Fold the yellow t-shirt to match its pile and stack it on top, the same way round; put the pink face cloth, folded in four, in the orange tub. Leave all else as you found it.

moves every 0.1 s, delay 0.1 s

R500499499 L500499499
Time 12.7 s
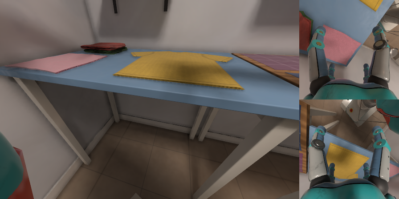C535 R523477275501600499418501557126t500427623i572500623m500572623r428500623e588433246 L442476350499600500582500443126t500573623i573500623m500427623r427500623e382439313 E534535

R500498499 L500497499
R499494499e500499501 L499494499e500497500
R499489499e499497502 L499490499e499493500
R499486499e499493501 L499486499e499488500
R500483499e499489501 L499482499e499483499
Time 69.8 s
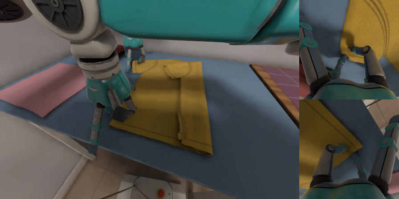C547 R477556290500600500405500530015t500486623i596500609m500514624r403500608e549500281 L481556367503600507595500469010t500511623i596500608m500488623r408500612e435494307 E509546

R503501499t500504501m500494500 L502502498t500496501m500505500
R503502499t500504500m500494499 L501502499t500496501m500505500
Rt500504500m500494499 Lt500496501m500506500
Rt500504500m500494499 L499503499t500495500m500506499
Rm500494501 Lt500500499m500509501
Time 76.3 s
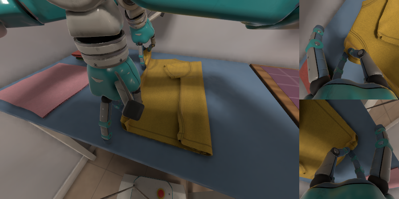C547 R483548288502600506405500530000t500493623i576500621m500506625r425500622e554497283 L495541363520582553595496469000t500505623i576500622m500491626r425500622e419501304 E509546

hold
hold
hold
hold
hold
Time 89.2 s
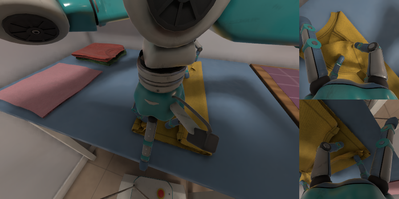C547 R502553282503600506405501531040t500474623i592500612m500527623r404500608e572502281 L536547349549586511585455473040t500526623i594500610m500473623r408500612e451501300 E509546

R500498498499500497500 L500497498502499500500
R500498498499500497500 L500496498503498500500
R501498498499500497500 L500495498503498500500
R501498498499500496500e494493504 L500495498504498500500
R501498498499500495500e492489506 L500494497504498500500
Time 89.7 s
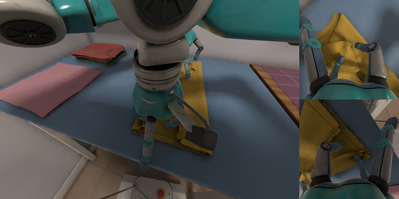C547 R502552281509600504405507531040t500474623i592500612m500527623r404500608e570500283 L536546348549586517586456473040t500526623i594500610m500473623r408500612e448502300 E509546

R502498497498500494500 L500494496504498500500
R502497497498500494500e492490504 L499494496505498501500
R502498498499500495500e493487505 L499494496505498501500
R503499498499500495500 L499494496505498500500
R503499498e496491504 L499494496505498501500
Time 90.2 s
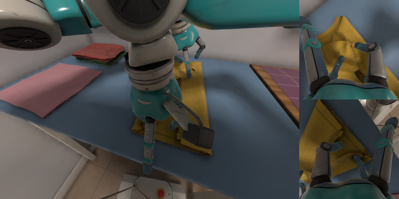C547 R504552280519598501406518530040t500474623i592500612m500527623r404500608e566495285 L535543347548584526587459473040t500526623i594500610m500473623r408500612e445504300 E509546

R504498498499500498500e499490504 L498493496505499502500
R505498498e501494502 L497492496504499502500
R505499498500500499500 L495492496504498502500
R505499498500500499500 L493493496505499502500
R505499497 L492493495505499502500e493505499
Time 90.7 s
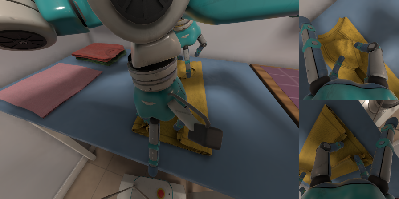C547 R506552280521598500407520530040t500474623i592500612m500527623r404500608e566492286 L534540345544583534589464472040t500526623i594500610m500473623r408500612e443504301 E509546

R506499497 L491493494504498502500
R507499497500500499500 L491493494504498503500
R507499497 L490493495505499503500
R506499497499500499500 L489493495505499502500
R506498498499500500500 L487494495503499503500
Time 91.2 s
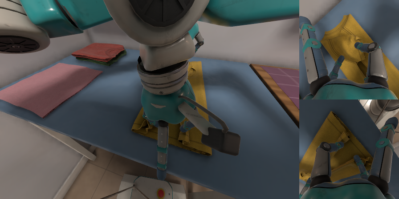C547 R510552278523597500407522530040t500474623i592500612m500527623r404500608e569492286 L528537343539581543591471471040t500526623i594500610m500473623r408500612e438505301 E509546

R506496498500500502500 L485494495502500504500
R507494498500500503500 L481494495501500505500
R507491498500500503500 L477495495500500506500
R507489499500500504500 L473495496500500506500
R507487499501500504500 L471495496500501506500
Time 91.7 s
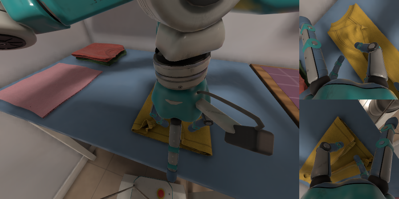C547 R513549278517598499406517530040t500474623i592500612m500527623r404500608e576491286 L516534341532584545594480471040t500526623i594500610m500473623r408500612e430504303 E509546

R508487500500501504500 L470495496500501506500
R509487500500501504500 L470495496500500506500
R510488500500500504500 L471497497499500506500
R511489500500500503500 L473498497499500505500e482500498
R512490501500500503500 L474498497498500504500
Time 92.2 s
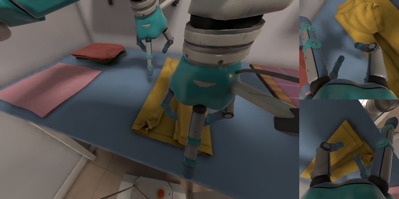C547 R518543278511599500405510531040t500474623i592500612m500527623r404500608e583488285 L501533340524587544595489470040t500526623i594500610m500473623r408500612e420502304 E509546

R514491502500500503500 L475498497497500504500
R517492503500500503500 L475498497497500504500
R519492503500500503500 L475499497497500504500
R520492504500500503500 L476499498498501504500
R520492505500500502500 L477498498498501504500
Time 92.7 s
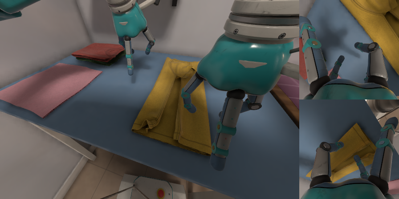C547 R528539280504600500405504531040t500474623i592500612m500527623r404500608e598485280 L486533338517590540595496470040t500526623i594500610m500473623r408500612e408501302 E509546

R519493505500500502500 L480498498497500503500
R517494504500500502500 L482499498498500503500
R515495503500500502500 L485499498498500503500
R513496503 L488498498
R510496502500500501500 L490498499499500501500
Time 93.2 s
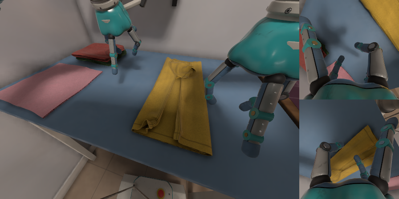C547 R537537282501600499405501531040t500474623i592500612m500527623r404500608e608482275 L477533338512593536595499470040t500526623i594500610m500473623r408500612e402499301 E509546

R507497501 L493499499499500501500
R504498500 L497499499
hold
hold
B500500499
B500500489
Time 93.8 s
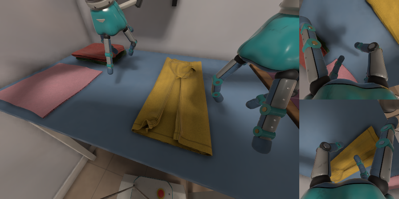C547 R539536283500600499405500531040t500474623i592500612m500527623r404500608e610481273 L475533337511593535595500470040t500526623i594500610m500473623r408500612e400499301 E509546

B500500472
R501499499 B500500458
L501498499 B500498457
B500497467
B500495483
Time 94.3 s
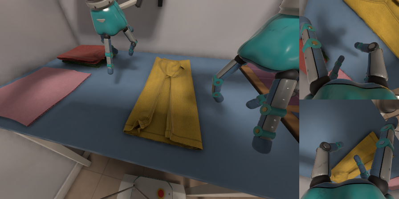C547 R539536283500600499405500531040t500474623i592500612m500527623r404500608e611481272 L475533337511593535595500470040t500526623i594500610m500473623r408500612e401499302 E509546

R499498499 L498499499
hold
L500498499
hold
hold
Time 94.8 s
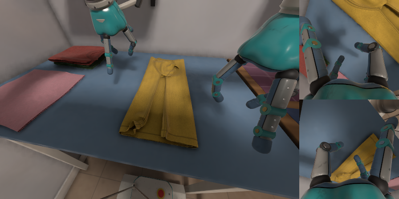C547 R539536283500600499405500531040t500474623i592500612m500527623r404500608e610481273 L475533338511593535595500470040t500526623i594500610m500473623r408500612e400499301 E509546

hold
R501498500 L499499496499500500500t500505500m500496500 B500500500
R502499501 L499500492498499500500t500513500m500487500
R503499502 L499500488498499501500t500520500m500480500
R503498503501499500500 L499501484497498501500
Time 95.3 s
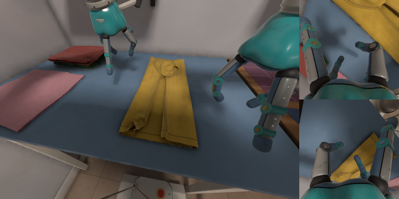C547 R539536283500600499405500531040t500474623i592500612m500527623r404500608e611481273 L475534335511594533596499471054t500534623i594500610m500467623r408500612e400499301 E509546

R504498504 L498502481496498501500t500510500
R506498505501499500500 L498503478495498501500
R506498505 L498504476494497502500
R506498505501499500500 L498505474494497502500e500502499
R507498505 L498506474494497501500e497496501
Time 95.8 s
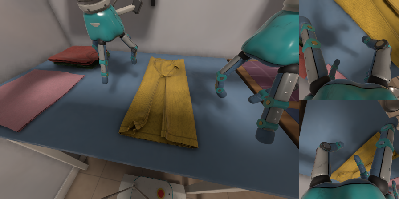C547 R542536286500600501404500529040t500474623i592500612m500527623r404500608e613480271 L474536324507596525597499475081t500547623i595500610m500453623r408500612e400501300 E509546

R507498506501499499500 L498507475494497501500e497493502
R507498506501498499500 L498507476493497502500e498493503
R507498506 L498507476493497502500e500498501
R506498506501499500500 L499508476494498502500e500498501
R506497506501499500500 L499509475494498501500e499497501
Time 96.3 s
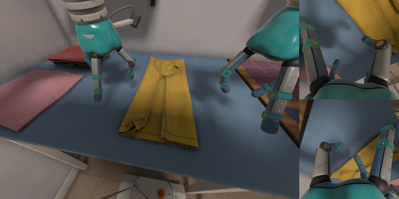C547 R546535290501600502404500527040t500474623i592500612m500527623r404500608e615479270 L472540312503599515598500480081t500547623i595500610m500453623r408500612e399498300 E509546

R507498506501499500500 L498510476495499501500e499502498
R507498506501499500500 L498512476495500501500e499509495
R507498506501499500500 L498514476496500501500
R506498505501499500500 L498515477496500501500
R506498505501499500500 L499514479496500500500
